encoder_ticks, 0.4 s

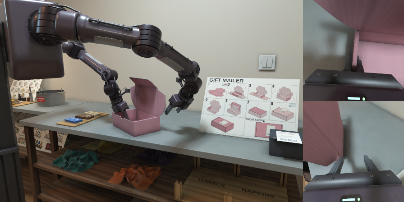R joints 79 35 -106 50 -43 47 34, 627 -186 104, 6 71 -71, 100 -8 0, 64. L joints 80 28 -116 94 -46 -33 -33, 522 95 23, 43 -2 -90, -5 -100 0, 9. Torso joints 846. Base. Camera -149 -1012 378, 60 78 -19, 79 -62 -2
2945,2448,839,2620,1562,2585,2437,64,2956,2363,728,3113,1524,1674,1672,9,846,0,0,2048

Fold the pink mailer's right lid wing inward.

2940,2500,864,2708,1557,2542,2440,64,2945,2363,710,3115,1566,1637,1662,5,846,0,0,2048
